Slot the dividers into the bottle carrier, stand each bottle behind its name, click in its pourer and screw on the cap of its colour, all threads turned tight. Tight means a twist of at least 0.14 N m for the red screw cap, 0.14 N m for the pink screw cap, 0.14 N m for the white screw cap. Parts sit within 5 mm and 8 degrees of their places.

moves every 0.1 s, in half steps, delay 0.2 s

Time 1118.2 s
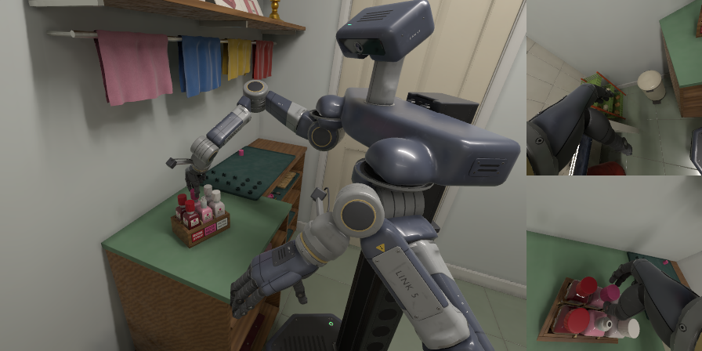C526 R441627469501600501427500569039t515520624i524573625m506574625r490540566l479539559e501543510 L507603334500600500600500504096t515512623i521394624m504394625r487393622l472396602e578602295

R502498501499404502500
R502498501500414500500
R502498501498424499500
R500500500497430500500
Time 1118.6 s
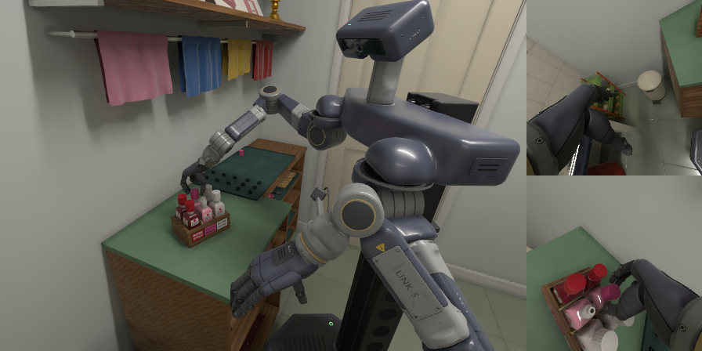C526 R441627470500600501401500512039t515520624i524573625m507574625r490540566l479539559e516549524 L508602335500600500600500504096t515512623i521394624m504394625r487393622l472396602e578602295

R499498502499436502500
R500498503499440502500
R502498501500440500500
R502500501500436500500e504556508
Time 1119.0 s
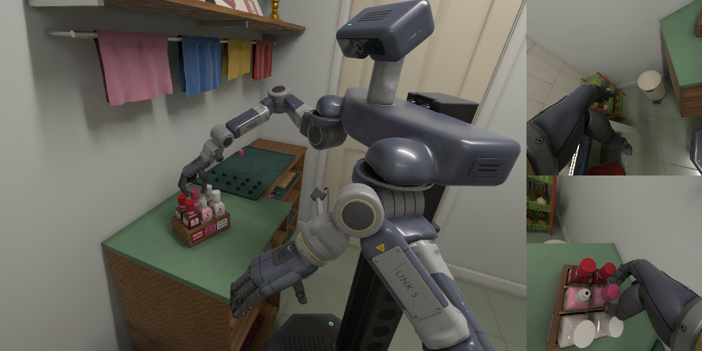C526 R441627470500600500408500462038t515520624i523573625m507574625r490540566l479539559e522552528 L508603334500600500600500504096t515512623i521394624m504394625r487393622l472396602e578602295

R501500498500434500500
R503500497500430500500
R503500497500418500500m500501500e464554478
R503502497500406500500
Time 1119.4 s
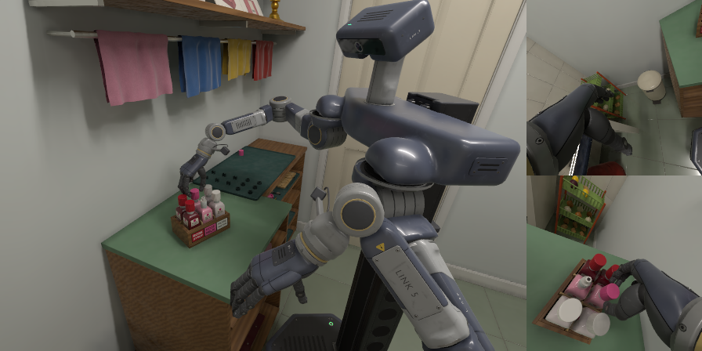C526 R440627470500600500435500424038t515520624i524573625m506572625r490540566l479539559e521565529 L508602335500600500600500504096t515512623i521394624m504394625r487393622l472396602e578602295

R503502493500398500500m501504500e423524446
R503500497502398501500m500501500e416504435
R503498500502398501500
R502498501503398500500
